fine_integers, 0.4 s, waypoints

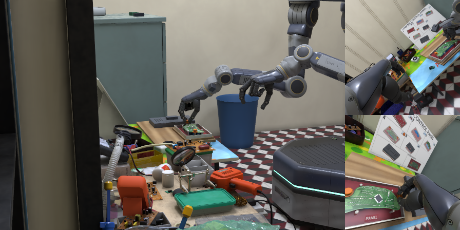R 577 -221 377, 15 -7 -99, 89 -42 17, 3, tips 15 38 123, 23 57 125, 6 56 125, -10 43 56, -22 42 51. L 430 132 508, 30 -7 -95, -93 20 -31, 57, tips 15 -10 124, 23 -83 125, 6 -83 125, -10 -41 66, -21 -39 59. Base. Camera 1130 1888 903, -22 -95 -23, -97 23 -2
57683,-22050,37749,25280,16095,1354,346,1483,3797,12342,2344,5658,12529,567,5626,12467,-1022,4290,5570,-2185,4182,5117,43009,13177,50796,-18399,22745,-3653,5734,1514,-1030,12415,2345,-8257,12512,643,-8272,12489,-950,-4051,6574,-2102,-3922,5930,0,0,0

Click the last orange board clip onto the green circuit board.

57630,-22053,38171,25279,16101,1350,0,1775,6298,11236,2057,4240,11920,538,4397,11827,-1056,4242,5596,-2118,4090,5194,43022,13186,50762,-18399,22745,-3651,5748,1502,-1068,12412,2343,-8215,12514,639,-8310,12493,-953,-4056,6541,-2081,-3915,5932,1,22,0
